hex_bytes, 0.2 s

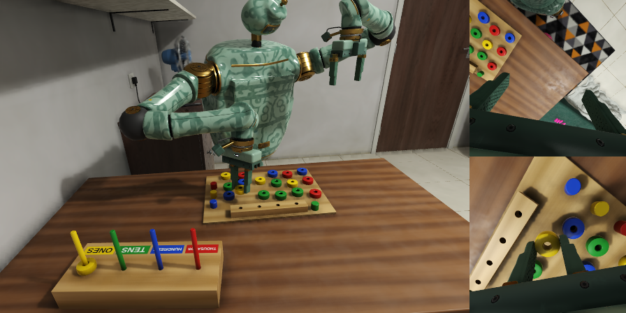R -3 416 685, -7 99 -11, -78 2 62, 36. L 363 151 904, 0 100 0, 87 0 49, 110. Camera 477, -2 42 91, 100 5 0

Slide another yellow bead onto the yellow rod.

A7B86C6FD7F980B7C3FFF800801800800800800000
